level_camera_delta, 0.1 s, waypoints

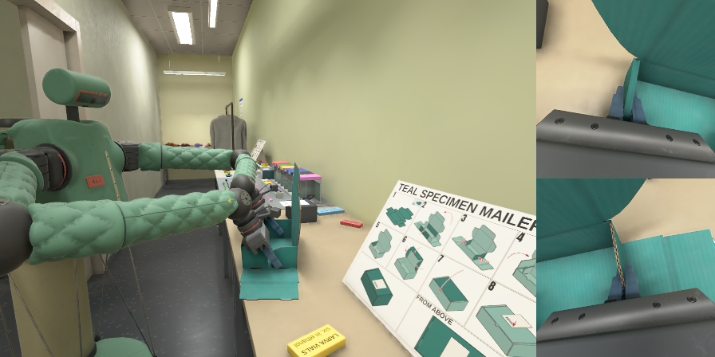R 21 384 788, 54 84 0, 0 0 -100, 2. L 39 370 1019, 63 78 0, 0 -1 -100, 9. Base. Camera 404, 0 17 99, 100 1 0

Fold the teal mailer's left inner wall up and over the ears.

R500505499499499500540 L503518499500499498510 B500500500
